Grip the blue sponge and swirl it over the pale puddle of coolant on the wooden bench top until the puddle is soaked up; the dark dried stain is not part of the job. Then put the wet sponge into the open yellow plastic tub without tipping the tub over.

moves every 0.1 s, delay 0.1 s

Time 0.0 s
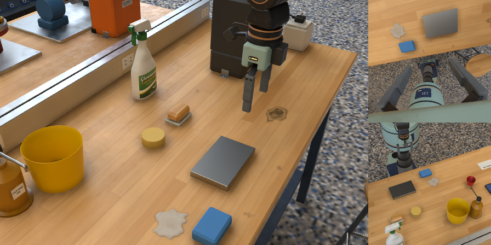C536 R538613430500600500551500586080e600516369

hold
R498503497500498500500
R495507492500495500500
R490514485500490500500
R486519480500486500500
R484524476500483500500
R482527474500480500500
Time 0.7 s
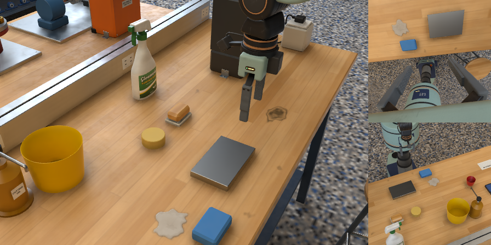C536 R534619424500600500540500592080e597517369

R482529474500479500500
R482529474500478500500
R484528476500479500500
R485527477500479500500
R486527479500479501500
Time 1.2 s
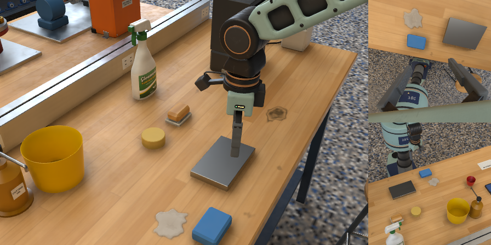C536 R526632413501600500507500600080e592520370

R486527480500478501500
R487527481500478500500
R488526482500478500500
R489526484500479500500
R490525486500479500500
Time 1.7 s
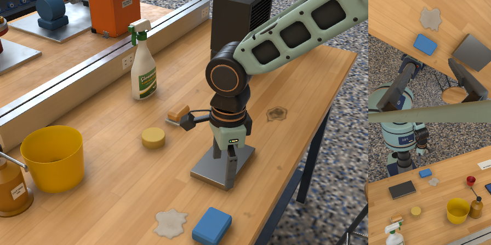C536 R520644404500600500473500596080e586525373

R492524487500479500500
R492524488500478500500
R493523489500478501500
R494523491500479501500
R496522493500479501500
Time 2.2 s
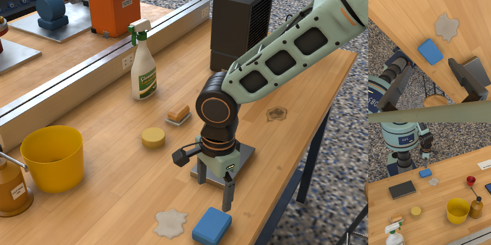C536 R516656399500600500442500581080e580531377

R498522495500479500500
R499520496500480500500
R498519496500481500500
R497515497500484500500
R499511498500488500500
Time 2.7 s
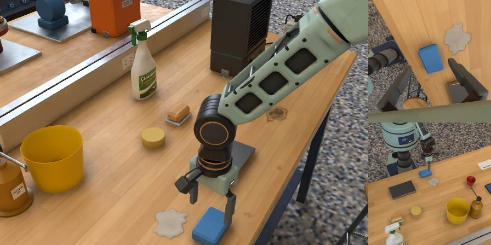C536 R515665397500600500419500559080e578537381

R500506498500492500500
hold
R500501500
R500501502
hold
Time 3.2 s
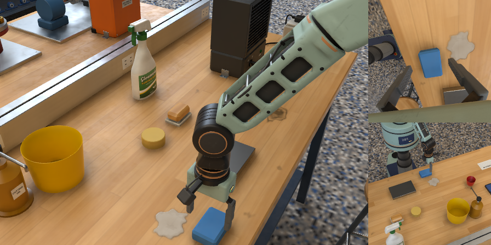C536 R514668396500600500414500551080e577538382

R501499500
hold
R501499500
R501499500
hold
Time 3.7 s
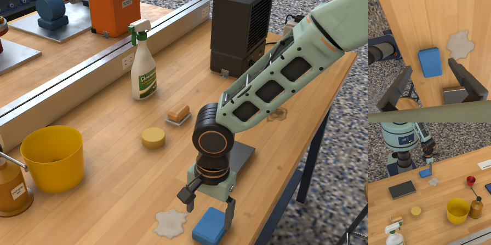C536 R514668396500600500414500551080e577538382

hold
R501505500
R501512500
R501521499
R500526499
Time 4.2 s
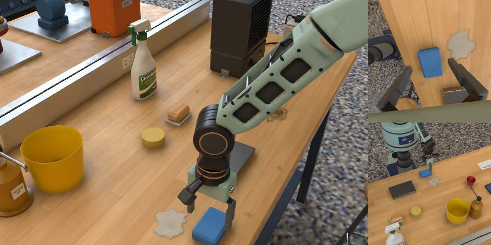C536 R515671396500600500414500551080e576540383

R500527499
R500525500
R500518501
R500512500
R500506500
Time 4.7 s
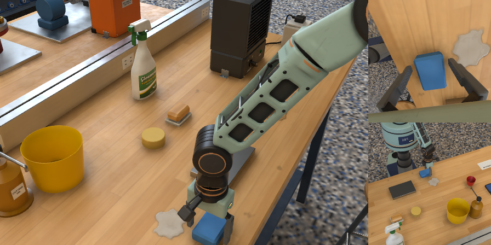C536 R515681396500600500414500551080e571547384

hold
hold
R500499500500500500460
R500499500500500500460
R500499500500500500460
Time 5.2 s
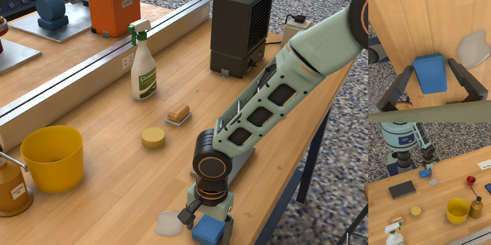C536 R515683396500600500414500551080e571547384

R501500500500500500463
hold
hold
R500499499500500500496
hold
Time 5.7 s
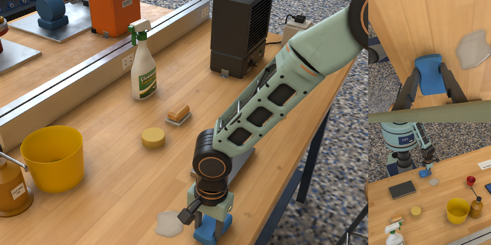C536 R515683396500600500414500551037e571547385

R500499500500500500490
R500499500500500500490
R500500500500500500507
hold
hold
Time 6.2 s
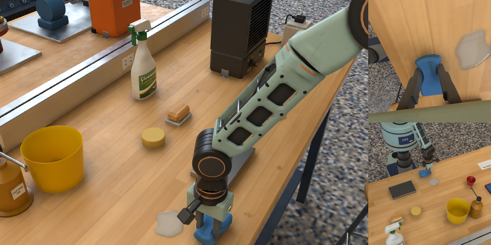C536 R514683396500600500414500551030e571547385

hold
R501499500500500500497
hold
hold
hold
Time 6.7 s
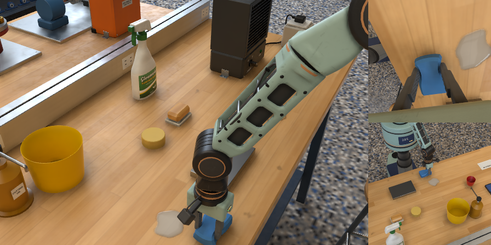C536 R515683396500600500414500551038e571547384

R496494501
R491488503
R481486506
R474489508
R468495510
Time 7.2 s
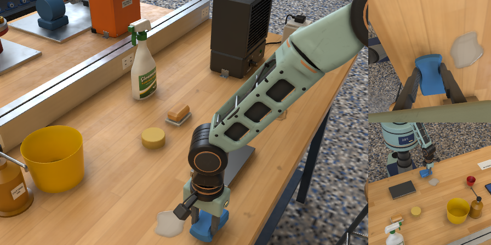C536 R510679398500600500414500551037e570548385

R468499510
R473503508
R479504506
R489503504
R495501502
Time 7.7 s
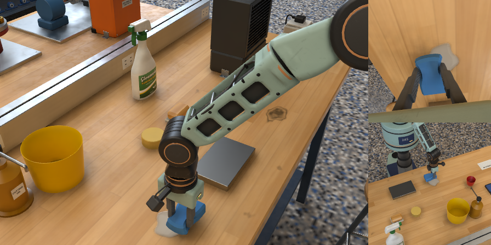C536 R498679401501600500414501551037e565555385

hold
hold
hold
R501505503
R501511508
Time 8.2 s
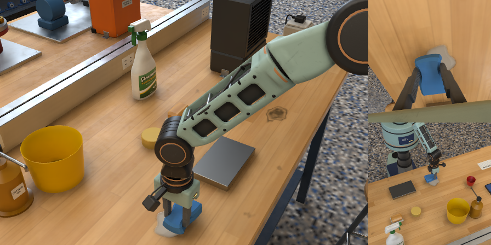C536 R497679402500600500414500551037e565556386

R499514514
R495513518
R489509518
R483506515
R477504508
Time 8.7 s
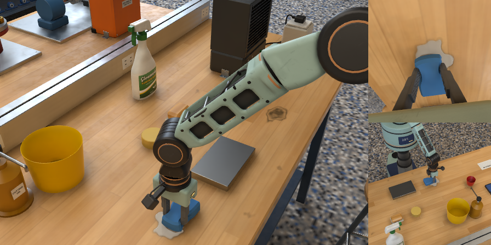C536 R495684408501600500414501551037e563564389

R475503499
R477501489
R482501480
R491501475500500501500
R500501473
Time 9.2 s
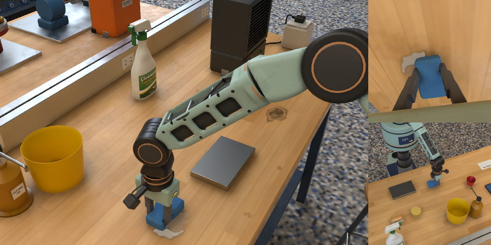C536 R485685406501600500414501552037e558568385

R511501476
R519501481
R524501490
R526500500
R524501510
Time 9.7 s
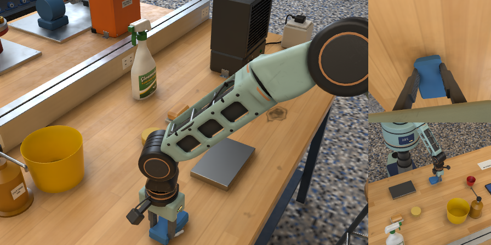C536 R491685398500600500414500551037e561561384

R519501518
R510501523
R501501525
R491501523
R483501518
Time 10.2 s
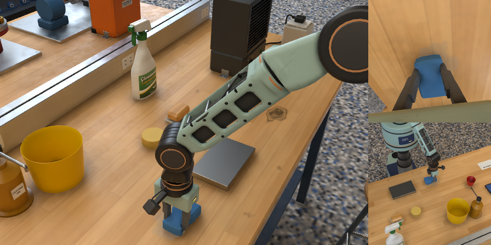C536 R496685406500600500414500551037e564562389

R477500509
R475501500
R477500489
R483501481
R492500476
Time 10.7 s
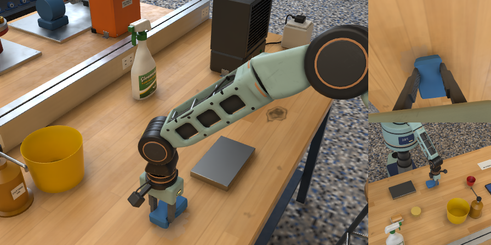C536 R487685408500600500414500552037e559568387

R501501475
R510500478
R517501483
R521501492
R523501500
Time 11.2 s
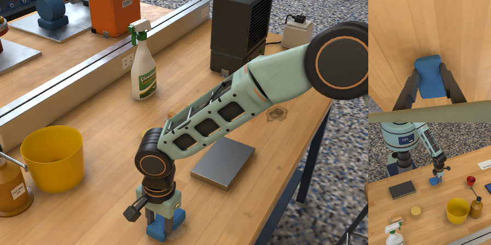C536 R489685399500600500414500551037e560562383

R520501509
R516500516
R508501520
R501501521
R492501518
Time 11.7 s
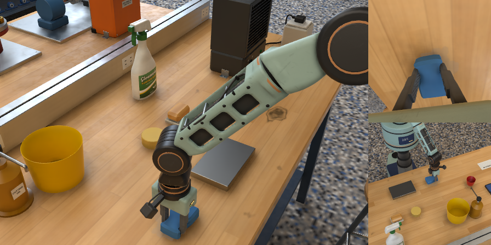C536 R496685404500600500414500551037e563561387

R486501514
R482500507
R481501500
R484500494
R488501492
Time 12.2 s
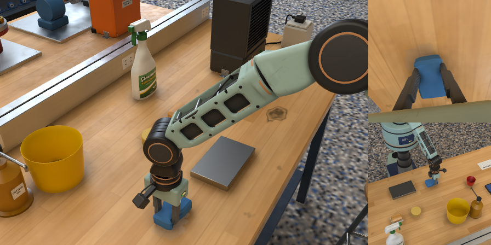C536 R489685408500600500414500552037e561567387

R494500494
hold
hold
hold
R497493499500503503500
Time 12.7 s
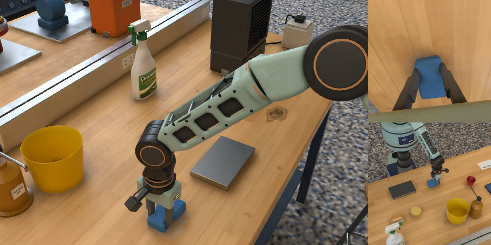C536 R488685406500600500414500552037e560567386

R494483500499506505500
R490471502498510509500
R487464505497512511500
R483460508496514513500
R479458510496516514500
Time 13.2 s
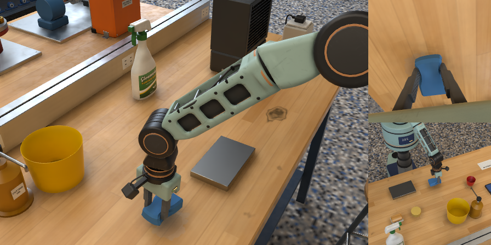C536 R484675407489599498422492562037e565559388

R476459511495517515500
R473461512495517515500
R471464514496517515500
R469466515496516515500
R468469517496516516500
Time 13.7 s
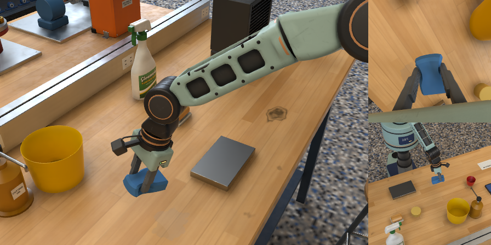C536 R472657413466594498444482581037e570553389

R468471519496517516500
R467475519496517516500
R465476518496517515500
R465479519496516515500
R465481521496517515500
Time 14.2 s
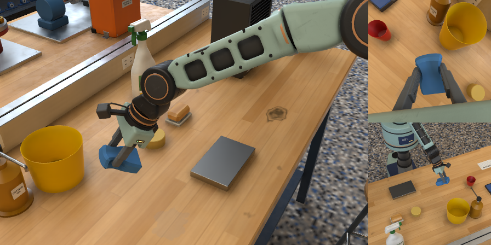C536 R456645421444583504473477594037e570554390

R465484522496517516500
R465486521496517516500
R466489521496517516500
R467491521496517515500
R468494521496517515500
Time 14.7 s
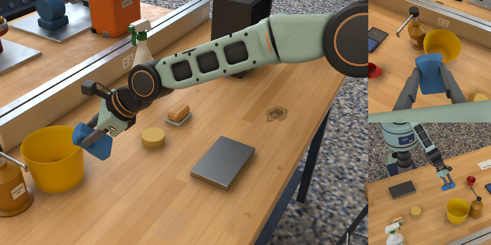C536 R440639431428568516504481598037e564562388

R469495520497517515500
R471499520497517515500
R472501519497517515500
R476503517496516515500
R480504514497514513500
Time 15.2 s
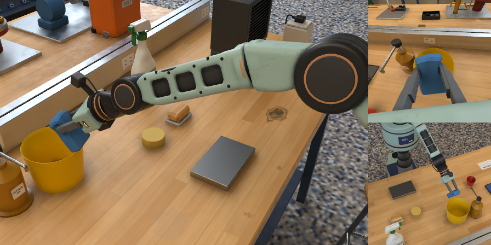C536 R427638440421552532533492594037e553575382

R486503511498512511500
R489503507499509508500
R494502504499505505500
hold
R501499501
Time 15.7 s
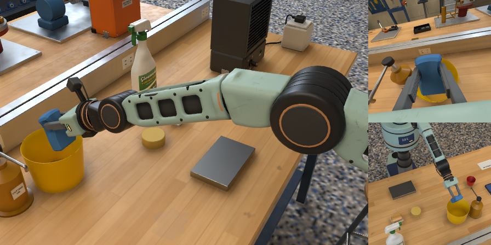C536 R421639444420542542547500588037e548583377

hold
hold
hold
hold
R499505500
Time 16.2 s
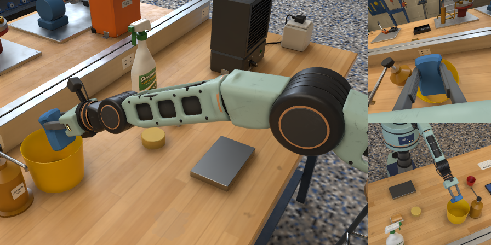C536 R421639444420542542547500588037e548583377

R498512501
R497520501
R496524502
R496528502
R496530502
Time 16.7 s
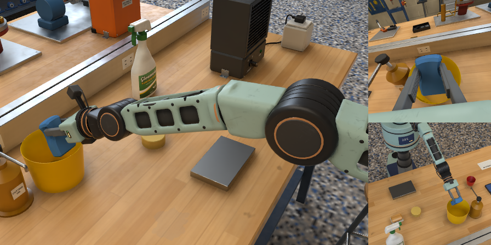C536 R420647445420542542547500588037e547592377

R496528502
R497523501
R498517501
R498511500
R499505500
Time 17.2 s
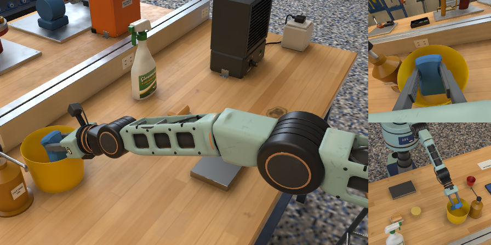C536 R418658446420542542547500588037e546607377

hold
hold
R501500500500500500531
hold
hold
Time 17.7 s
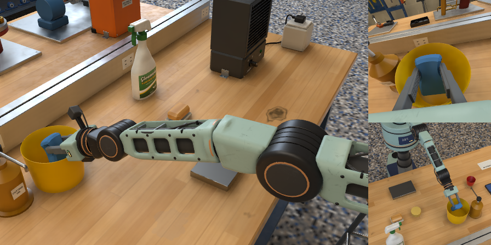C536 R418659446420542542547500588037e546608377

hold
hold
hold
R500498500
R501489500
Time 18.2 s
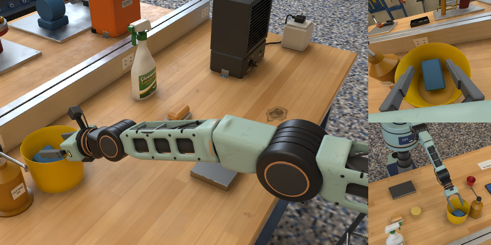C536 R418659446420542542547500588068e546608377

R503478499
R509465496
R515458492500500500512
R524459487
R530465484
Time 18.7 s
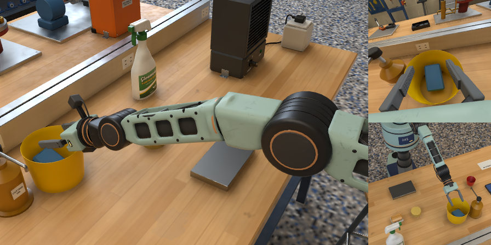C536 R421646444420542542547500588068e549583378

R529475484
R524484487
R514493493
R507498497
hold
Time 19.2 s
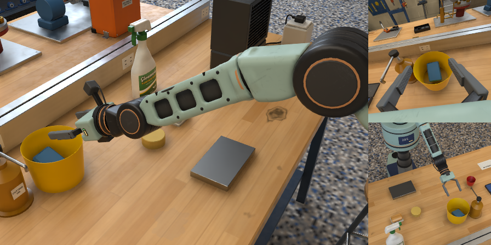C536 R432637438420542542547500588080e555565378

hold
R500499500
hold
hold
hold
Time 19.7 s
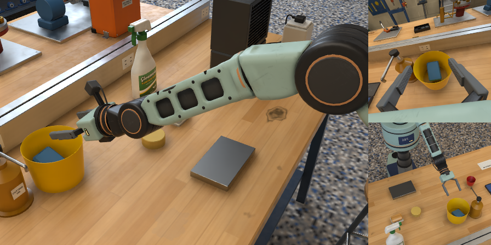C536 R432638438420542542547500588080e555565378

hold
hold
hold
hold
hold
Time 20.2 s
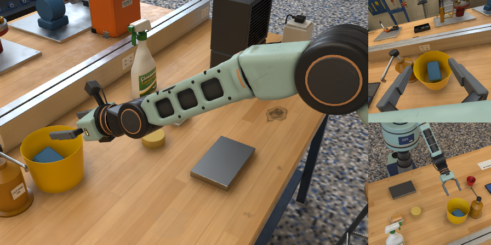C536 R432638438420542542547500588080e555565378

hold
hold
hold
hold
hold
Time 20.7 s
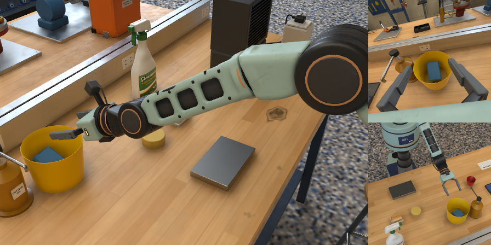C536 R432638438420542542547500588080e555565378

done
